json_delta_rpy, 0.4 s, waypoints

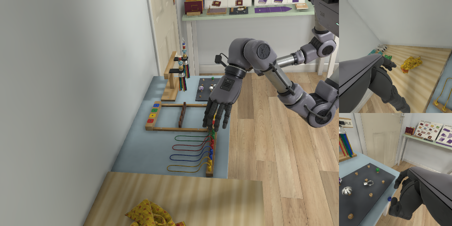R 334 -418 44, 41 2 -91, -6 -100 -5, 12, tips 15 27 108, 23 65 109, 5 43 74, -11 40 66, -27 38 59. L 559 266 329, 9 0 -100, -67 -74 -6, 96, tips 15 12 123, 26 -105 124, 5 -106 125, -16 -106 122, -40 -102 103. Base. Camera 712 1066 934, 0 -82 -58, -99 8 -11

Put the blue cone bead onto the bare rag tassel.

{"right": {"position": {"x": -5.2, "y": -0.1, "z": -4.0}, "grip": 0.13, "thumb": {"thumb_x": 0.0, "thumb_y": 0.1, "thumb_z": 0.7}, "index": {"index_x": -0.4, "index_y": -0.8, "index_z": 0.1}, "middle": {"middle_x": 0.0, "middle_y": 0.0, "middle_z": -0.7}, "ring": {"ring_x": -0.1, "ring_y": 0.0, "ring_z": -0.8}, "little": {"little_x": 0.0, "little_y": 0.0, "little_z": -0.3}}, "left": {"position": {"x": 0.5, "y": -0.1, "z": 0.2}, "rotation": {"roll": 0.0, "pitch": -0.1, "yaw": 0.0}}, "base": {"forward": 0.1, "left": -0.1, "turn_left": 0.0}}
